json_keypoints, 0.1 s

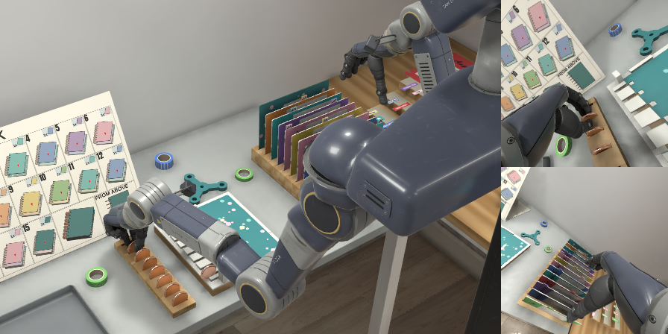R 482 -220 1127, 0 0 -100, 100 0 0, 96, tips 15 -12 123, 21 106 124, 4 106 125, -13 107 122, -28 104 102. L 613 276 838, 0 0 -100, -100 1 0, 12, tips 15 -33 124, 24 -60 125, 7 -60 126, -10 -40 66, -22 -39 60. Base. Camera -526 851 2049, 62 -48 -62, -59 -81 3
{"right": {"points": [481.8, -219.6, 1246.9, 423.6, -219.6, 1127.0, 539.6, -219.6, 1126.7], "thumb": [14.9, -11.9, 123.1], "index": [21.1, 105.6, 124.2], "middle": [3.9, 106.2, 125.3], "ring": [-12.6, 106.7, 121.6], "little": [-28.2, 104.4, 102.2]}, "left": {"points": [613.7, 275.8, 958.4, 597.3, 276.0, 838.5, 629.2, 275.7, 838.3], "thumb": [14.8, -33.1, 124.4], "index": [24.2, -59.8, 125.2], "middle": [6.5, -60.2, 125.6], "ring": [-10.3, -40.2, 65.8], "little": [-21.7, -38.8, 59.7]}, "base": [0.0, 0.0, 0.000]}

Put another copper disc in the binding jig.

{"right": {"points": [481.7, -219.5, 1246.9, 423.4, -219.6, 1127.1, 539.4, -219.6, 1126.8]}, "left": {"points": [613.7, 275.8, 958.5, 602.6, 276.0, 838.5, 623.9, 275.8, 838.5], "thumb": [14.8, -38.0, 124.4], "index": [23.2, -55.0, 125.2], "middle": [6.5, -54.3, 125.6], "ring": [-10.3, -40.3, 64.9], "little": [-21.4, -38.7, 59.8]}, "base": [0.1, 0.1, 0.000]}
